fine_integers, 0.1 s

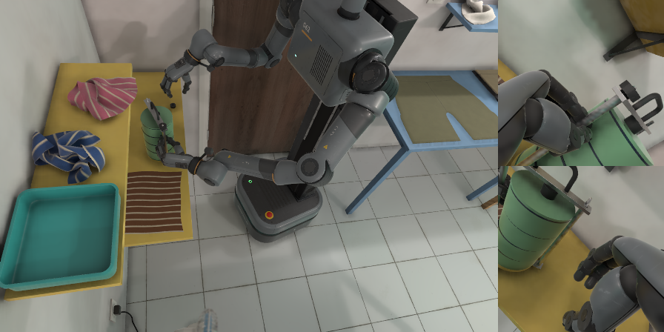R 504 -263 173, 5 0 -100, 100 -5 5, 41, tips 16 18 123, 26 76 125, 6 76 125, -13 40 67. L 618 -76 148, 2 -100 1, -100 -2 0, 0, tips 17 -42 123, 24 -53 124, 6 -51 123, -13 -56 120. Base. Camera 768 619 1026, -36 -45 -82, -88 45 14
50392,-26337,17342,22442,21450,560,4110,1649,1809,12335,2615,7561,12453,560,7577,12451,-1312,4043,6664,61756,-7609,14795,12198,-11900,12308,0,1708,-4180,12269,2402,-5285,12396,560,-5120,12337,-1335,-5551,12024,0,0,0

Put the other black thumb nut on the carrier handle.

49963,-28857,14526,22900,20952,547,4089,1659,1808,12337,2597,7568,12450,560,7547,12446,-1333,4060,6606,61712,-7547,14873,12198,-11922,12312,0,2195,-6489,11247,2203,-3503,11513,560,-5257,12481,-1334,-5195,11863,-3,0,-1
